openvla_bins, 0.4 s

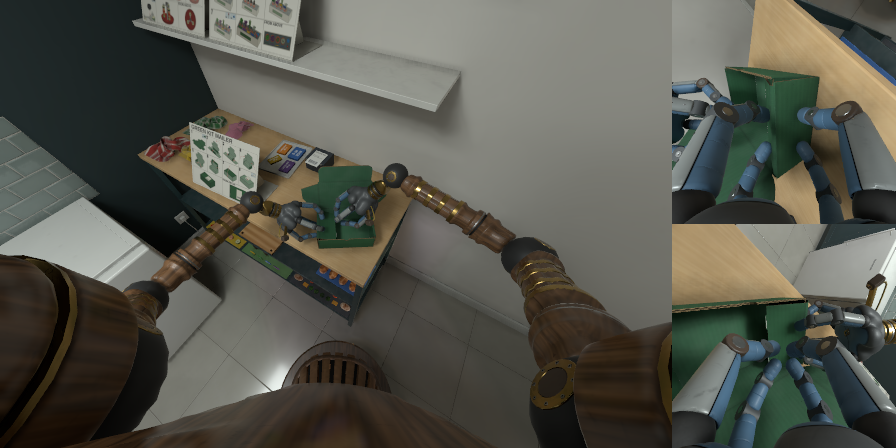R 18 -25 911, -63 47 62, -58 -81 2, 19, tips 0 -21 177, 18 0 176, 0 17 176, -19 0 176. L -80 8 961, 80 31 52, -38 92 5, 60, tips 0 40 179, 40 1 179, -1 -40 179, -40 1 178. Base. Head 5 55. Camera 860, 0 -57 -82

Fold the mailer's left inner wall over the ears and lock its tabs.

128 128 128 127 128 127 39 128 126 129 133 128 130 128 132 129 125 128 129 128 124 124 128 128 126 58 128 128 128 128 127 129 128 128 128 128 127 128 128 128 128 128 128
